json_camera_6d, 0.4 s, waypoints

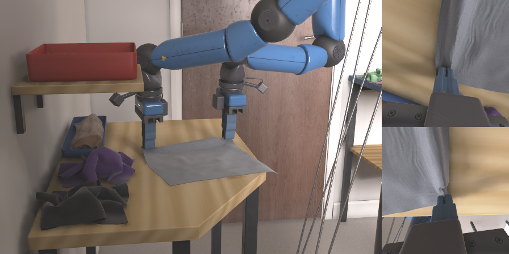R 103 20 1319, -3 94 33, -35 -32 88, 2. L -110 43 1244, -3 94 35, 35 34 -87, 2. Base. Camera 402, 0 -96 -27
{"right": {"position": [0.103, 0.020, 1.319], "rotation": [-0.936, 0.090, -0.340, -0.351, -0.321, 0.880], "gripper": 0.002}, "left": {"position": [-0.110, 0.043, 1.244], "rotation": [0.936, -0.094, 0.339, 0.350, 0.339, -0.873], "gripper": 0.002}, "base": [0.000, 0.000, 0.000]}

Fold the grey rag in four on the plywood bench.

{"right": {"position": [0.103, 0.005, 1.335], "rotation": [-0.961, 0.034, -0.275, -0.270, -0.348, 0.898], "gripper": 0.000}, "left": {"position": [-0.120, 0.025, 1.270], "rotation": [0.962, -0.082, 0.260, 0.267, 0.460, -0.847], "gripper": 0.000}, "base": [0.000, 0.000, 0.000]}
